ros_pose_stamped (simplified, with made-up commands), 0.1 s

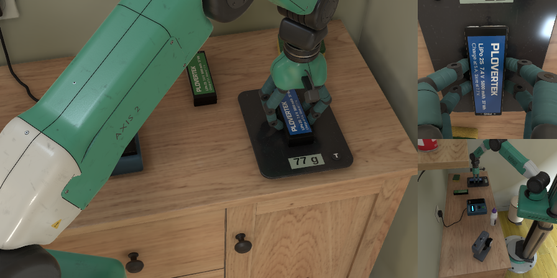R 583 -293 36, 0 0 -100, -34 94 0, 41, tips 18 -29 146, 18 29 146, -18 29 147, -18 -29 147. Camera -158 -265 805, 65 11 -75, 16 -99 -1
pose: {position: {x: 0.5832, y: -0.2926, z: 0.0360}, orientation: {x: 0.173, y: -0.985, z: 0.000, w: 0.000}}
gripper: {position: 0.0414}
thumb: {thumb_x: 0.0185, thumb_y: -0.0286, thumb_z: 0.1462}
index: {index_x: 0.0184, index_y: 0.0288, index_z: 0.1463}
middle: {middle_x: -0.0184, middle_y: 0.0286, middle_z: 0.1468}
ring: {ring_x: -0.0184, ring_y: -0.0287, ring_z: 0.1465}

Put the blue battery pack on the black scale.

pose: {position: {x: 0.5830, y: -0.2924, z: 0.0359}, orientation: {x: 0.173, y: -0.985, z: 0.000, w: 0.000}}
gripper: {position: 0.0468}
thumb: {thumb_x: 0.0185, thumb_y: -0.0316, thumb_z: 0.1462}
index: {index_x: 0.0184, index_y: 0.0329, index_z: 0.1463}
middle: {middle_x: -0.0184, middle_y: 0.0327, middle_z: 0.1468}
ring: {ring_x: -0.0184, ring_y: -0.0317, ring_z: 0.1465}
